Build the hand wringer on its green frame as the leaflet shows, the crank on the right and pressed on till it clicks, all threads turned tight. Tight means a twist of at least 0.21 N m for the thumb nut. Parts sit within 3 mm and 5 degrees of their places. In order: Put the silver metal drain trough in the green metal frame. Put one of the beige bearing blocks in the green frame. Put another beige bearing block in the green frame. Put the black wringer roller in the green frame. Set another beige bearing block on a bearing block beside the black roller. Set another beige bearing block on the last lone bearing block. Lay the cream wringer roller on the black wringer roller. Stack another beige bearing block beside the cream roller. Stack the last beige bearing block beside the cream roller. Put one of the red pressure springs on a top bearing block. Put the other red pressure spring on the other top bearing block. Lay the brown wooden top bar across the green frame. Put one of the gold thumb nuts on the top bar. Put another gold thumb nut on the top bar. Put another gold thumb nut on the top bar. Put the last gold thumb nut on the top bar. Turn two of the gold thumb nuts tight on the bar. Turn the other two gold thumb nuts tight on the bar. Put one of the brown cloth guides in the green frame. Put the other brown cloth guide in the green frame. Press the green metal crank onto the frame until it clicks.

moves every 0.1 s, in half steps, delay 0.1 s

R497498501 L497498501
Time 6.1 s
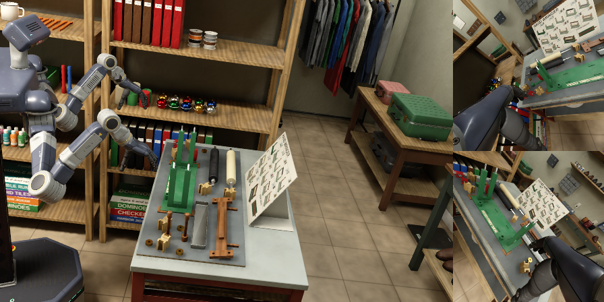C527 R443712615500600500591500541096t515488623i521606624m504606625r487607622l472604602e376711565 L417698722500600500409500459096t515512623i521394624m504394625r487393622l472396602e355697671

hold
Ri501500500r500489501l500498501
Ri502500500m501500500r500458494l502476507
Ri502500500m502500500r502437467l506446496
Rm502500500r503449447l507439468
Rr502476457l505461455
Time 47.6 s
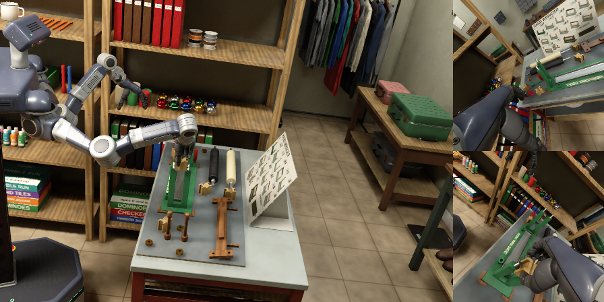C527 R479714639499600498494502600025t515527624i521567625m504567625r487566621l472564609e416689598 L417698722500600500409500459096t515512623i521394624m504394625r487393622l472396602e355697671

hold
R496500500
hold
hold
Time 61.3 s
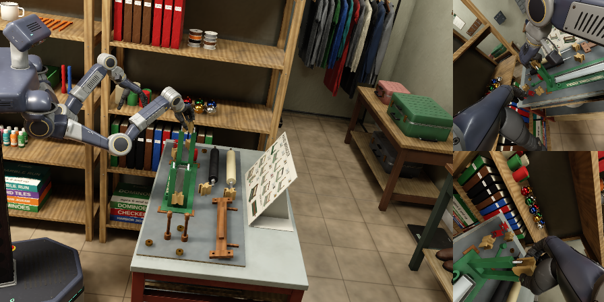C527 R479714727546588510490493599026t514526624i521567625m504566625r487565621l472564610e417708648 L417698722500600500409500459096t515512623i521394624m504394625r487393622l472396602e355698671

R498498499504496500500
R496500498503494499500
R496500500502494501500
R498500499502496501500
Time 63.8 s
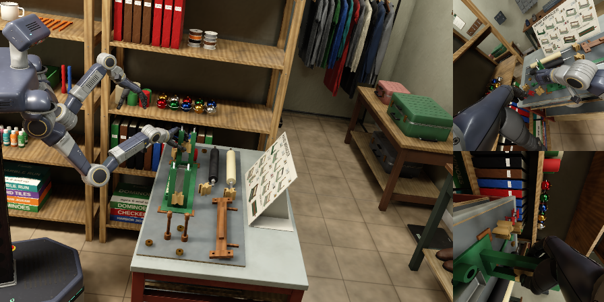C527 R478751727579558517486491599026t513525624i520565625m504566625r488561621l471565609e396742637 L416698722500600500409500459096t515512623i521394624m504394625r487393622l472396602e355698671

R503538495
R500524496t502514497i500494499m500497499r500499500l499500500
R500512496t501504499i500498499m500499499l500500501
Rt500499500i500501500m500501500r500501500l500501500
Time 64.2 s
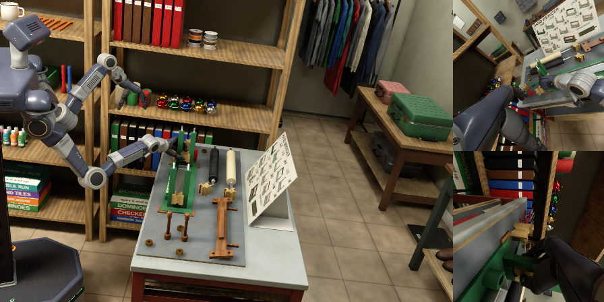C527 R478756727580557517485491598026t513525624i521566625m504566625r487561621l471565609e394744636 L417698722500600500409500459096t515512623i521394624m504394625r487393622l472396602e355698671

R503504495t500498500i500502500m500502500r500503500l500502500
Rt500497500i500503500m500503500r500505500l500503500
Rt500496500i500504500m500504500r500505500l500504500
Rt501494500i500506500m500507500r500511500l501509500
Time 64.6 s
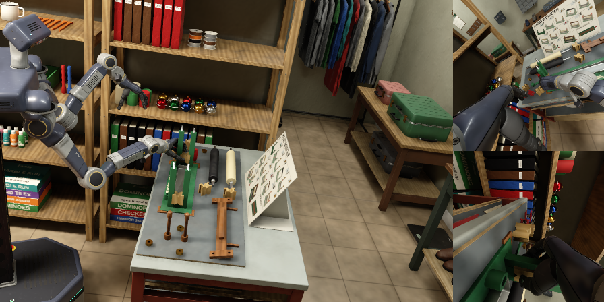C527 R478756727580558518485491598032t513522624i521569625m504569625r487565621l471568609e394744636 L417698722500600500409500459096t515512623i521394624m504394625r487393622l472396602e355698671

Rt501496500i500505500r500510500l502510500
Rt501498500i500504500l502510499
Rt501500500l502507499
R499498497
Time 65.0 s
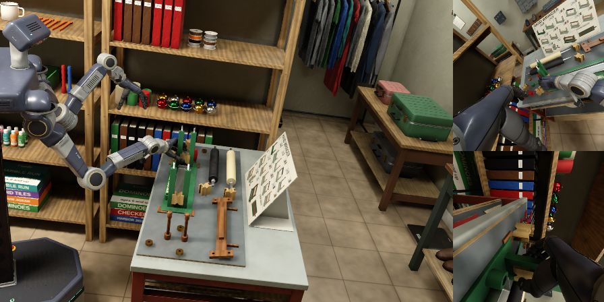C527 R479757727580558518485490598042t514518624i521575625m504575625r487575621l472580609e394744636 L417698722500600500409500459096t515512623i521394624m504394625r487393622l472396602e355698671

R486488493l501501500
R470476489l501499501
R452464489l501498501
R443456489l499496501
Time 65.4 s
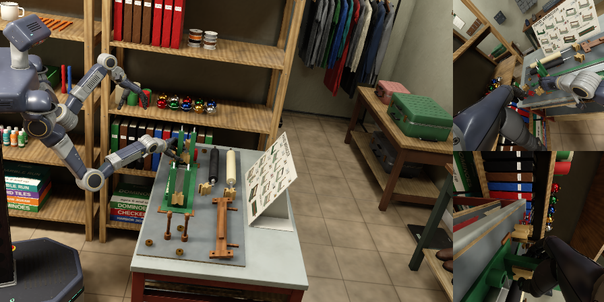C527 R473752725579558519485489598043t515518624i521575625m504575625r487576621l474582609e390746634 L417698722500600500409500459096t515512623i521394624m504394625r487393622l472396602e355698671

R451444491
R465432494l499497500
R481416497
R493398501
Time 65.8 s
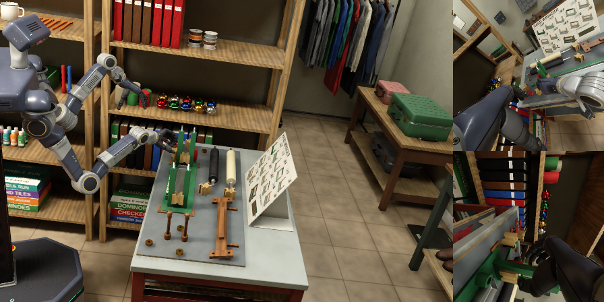C527 R465740723579558519485489598043t515518624i521575625m504575625r487576621l473578609e391746634 L417698722500600500409500459096t515512623i521394624m504394625r487393622l472396602e355697671

R497386501
R497386501
R496398503
R496416503
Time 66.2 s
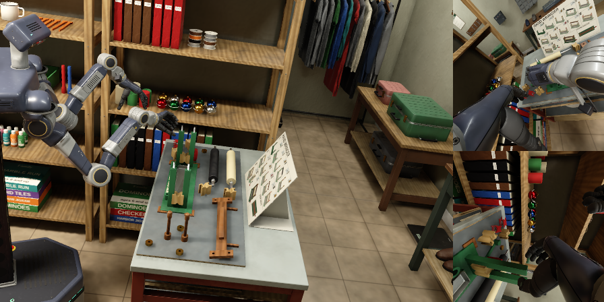C527 R465716723579558519485489598043t515518624i521575625m504575625r487576621l473578609e403735639 L417698722500600500409500459096t515512623i521394624m504394625r487393622l472396602e355698671

R497438501
R497458501
R497480501
hold
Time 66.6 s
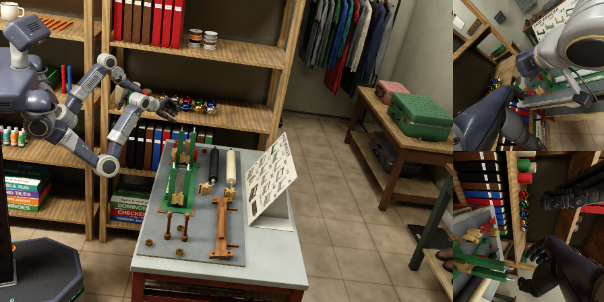C527 R465704723579558519485489598043t515518624i521575625m504575625r487576621l473578609e407729641 L417698722500600500409500459096t515512623i521394624m504394625r487393622l472396602e355698671

R498498499
hold
R497498501
hold
Ri500502501
Rt500493501i501509502m500505501r500495499l500499500
Rt500482502i502516502m501515502r501479488l502485497
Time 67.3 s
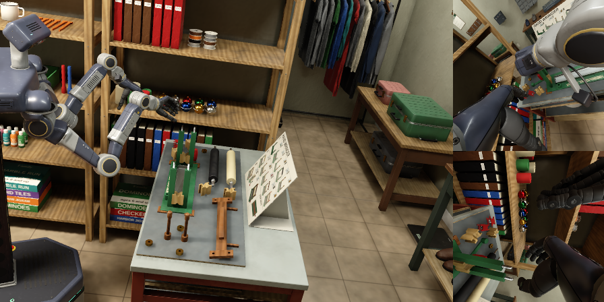C527 R465704723579558519485489598046t515517624i521579626m504576625r487575621l473577609e407729641 L417698722500600500409500459096t515512623i521394624m504394625r487393622l472396602e355698671

Rt500474500i503524499m501525501r502467468l506466482
Rt500477497i502521497m502525499r502471453l507463460
Rr502488461l503479459
Rr501498478l501495470
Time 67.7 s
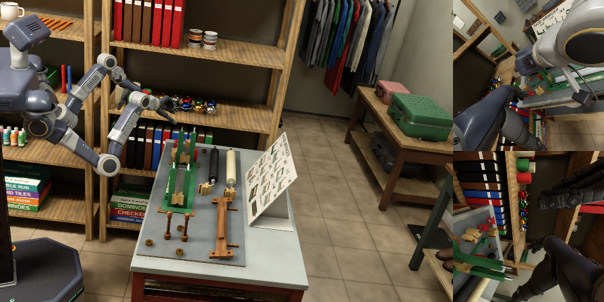C527 R465704723579558519485489598096t515489623i524604625m506604626r490540574l479537573e407729641 L417698722500600500409500459096t515512623i521394624m504394625r487393622l472396602e355698671

Rl500502488
Ri500501500r500500498
Rr500500498l500500498
Rr500500499l500500499 B505501500
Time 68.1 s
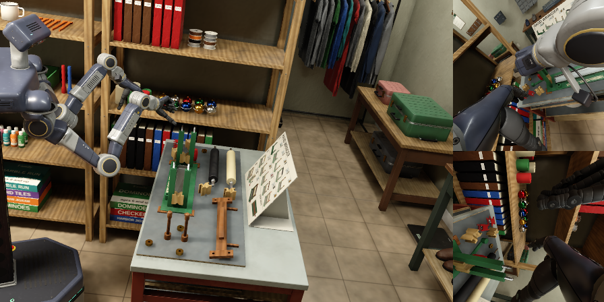C527 R465704723579558519485489598096t515487623i524606624m506606625r490540567l479539560e407729641 L417698722500600500409500459096t515512623i521394624m504394625r487393622l472396602e355698671

B514502499
B524503498
B533504498
B541505498
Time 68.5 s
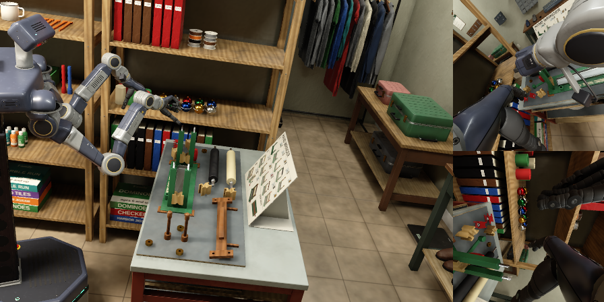C527 R473703727579558518485489598096t515487623i524606624m506606625r490540566l479539560e415729646 L425698726500600500408500460096t515512623i521394624m504394625r487393622l472396602e364698676

B547505497
B550506497
B552507497
B553507497
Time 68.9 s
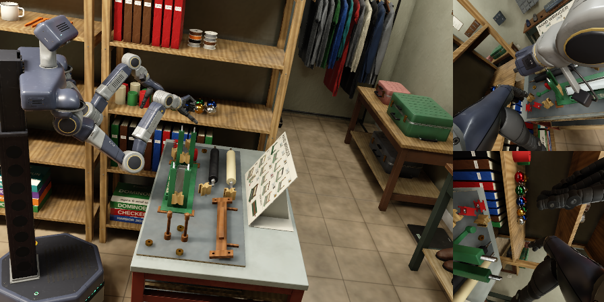C527 R493704738579558518486489598096t515487623i524606624m506606625r490540566l479539560e434729656 L445698737500600500408500461096t515512623i521394624m504394625r487393622l472396602e383698687

B551506497
B547505497
B542505497
B535504498
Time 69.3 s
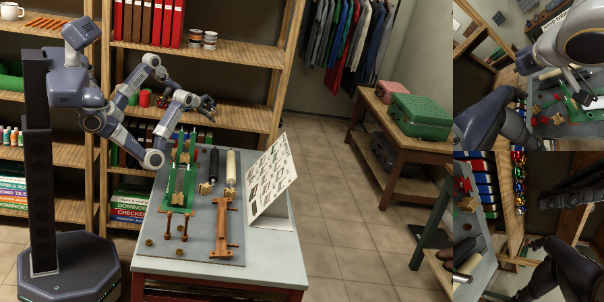C527 R513704747579558517487489599096t515487623i524606624m506606625r490540566l479539560e453729666 L465698747499600500408499461096t515512623i521394624m504394625r487393622l472396602e401698697

B527503499
B518502499
hold
hold
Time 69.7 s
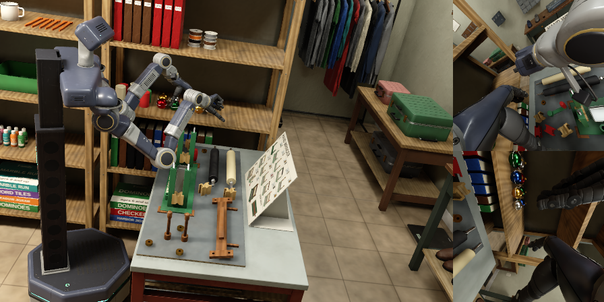C527 R520704751579558516488489599096t515487623i524606624m506606625r490540566l479539560e460729670 L472698751499600500408499462096t515512623i521394624m504394625r487393622l472396602e408698701

hold
hold
hold
hold
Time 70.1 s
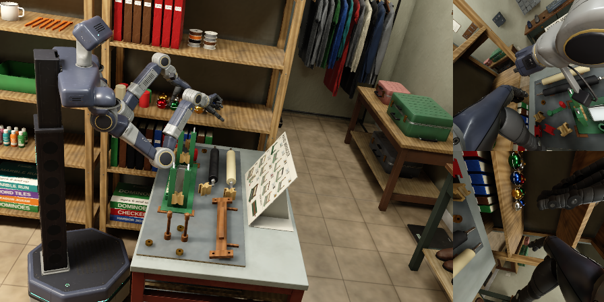C527 R520704750579558516488489599096t515487623i524606624m506606625r490540566l479539560e460729670 L472698750500600500408500462096t515512623i521394624m504394625r487393622l472396602e408698701

hold
hold
hold
hold
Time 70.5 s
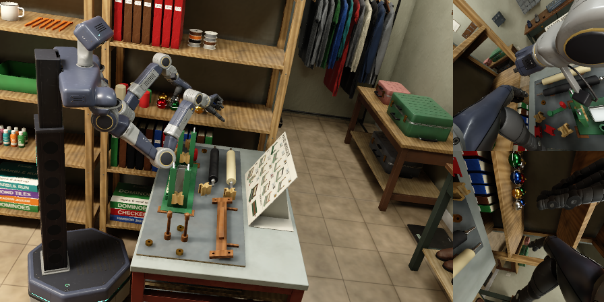C527 R520703750580558517488489599096t515487623i524606624m506606625r490540566l479539560e460729670 L472698750500600500408500462096t515512623i521394624m504394625r487393622l472396602e408698701

R499508497498492504500t500507502i500498501m500498500
R499518493494484508500t500516502i500489501m500489500
R500526487490478511500t500516501i500489501m500488500
R500534482487470513500t500511500i500488500m500488500
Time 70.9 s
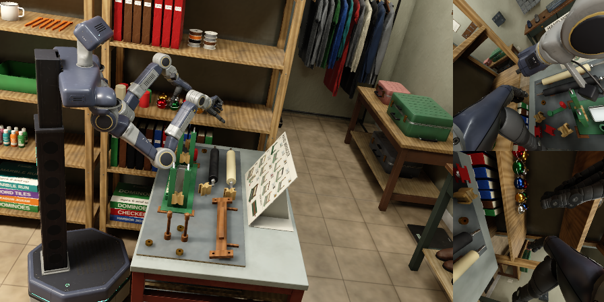C527 R520708749574563522478492597080t515501625i524596626m506597625r490540566l479539560e461729668 L472698750500600500408500462096t515512623i521394624m504394625r487393622l472396602e408698701

R498542481483464516500t500508500i500489500m500488500
R499548479480462517500t500502500i500495500m500499500
R499550479479460516500t501508500m500498500r500500499l500500499
R501550480478458513500t500502500i500498500m500496500r499500500l501500500
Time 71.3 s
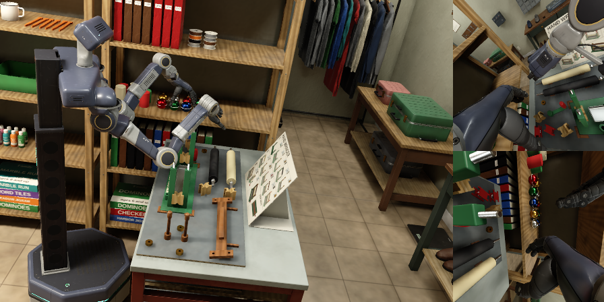C527 R519719745558575531451502587066t515508625i524588626m506590626r490540566l479539560e464724665 L472698750500600500408500462096t515512623i521394624m504394625r487393622l472396602e408698701

R501548480477458511500t500504500m500496500r500500499
R498548481473458509500t500511499i500492500m500492499r500500497l500500498
R498550481472460506500t500501500i500499500m500499500r500500501l499500500
R498550481473460504500t500496500i500500499r500500501l500500501
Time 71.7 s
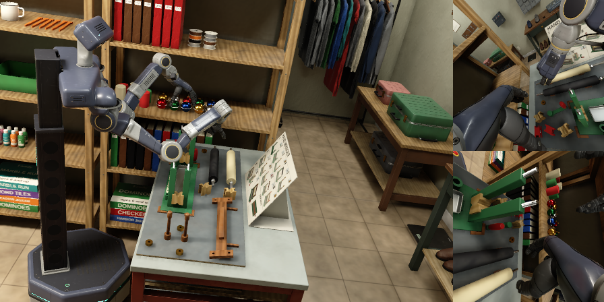C527 R519731740542585532425512565051t515516624i524582626m506583625r490540564l478539558e468716667 L472698750500600500408500462096t515512623i521394624m504394625r487393622l472396602e408698701

R497550483472460502500t500493500i500502500m500502500
R497550483474460498500l501500500
R496550482475460496500
R496548482474460494500
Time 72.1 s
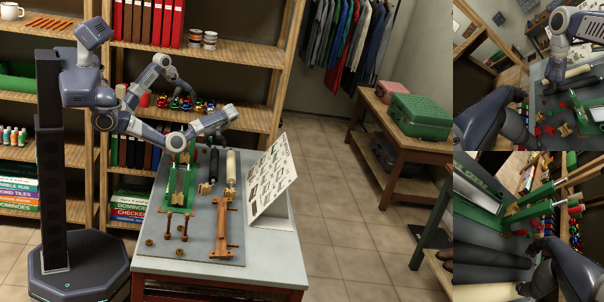C527 R519743736533591526409523535060t515510624i524584626m506585625r490540566l479539560e470709673 L472698750500600500408500462096t515512623i521394624m504394625r487393622l472396602e408698701

R496542485477466493500
R497534487481472493500
R496524491487480494500
R496514494494486495500
